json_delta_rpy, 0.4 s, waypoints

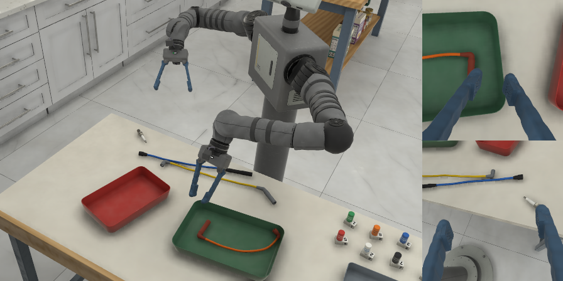R 456 -95 189, 26 70 -67, 92 -39 -5, 124. L 512 453 114, 42 30 -86, 58 -82 0, 32. Camera 873 1451 1167, -29 -74 -61, -95 32 6

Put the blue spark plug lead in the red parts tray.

{"right": {"position": {"x": 0.1, "y": -0.2, "z": -0.1}}, "left": {"position": {"x": 14.2, "y": -123.1, "z": -4.3}, "rotation": {"roll": 0.3, "pitch": -0.5, "yaw": -25.9}}}
